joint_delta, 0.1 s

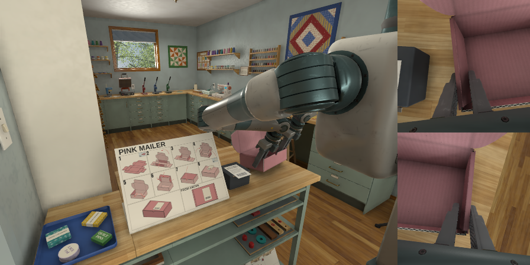R joints 89 46 -122 116 -131 54 70, 596 -237 74, 37 8 -93, 30 -95 4, 20. L joints 70 8 -100 106 -133 95 119, 537 -29 60, 36 14 -92, 32 -95 -2, 20. Torso joints 813. Base. Camera -245 599 544, 89 -34 -30, -37 -93 -1

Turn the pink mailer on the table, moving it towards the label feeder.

R446518513530370515573499 L479484462506427510539499 B500500500
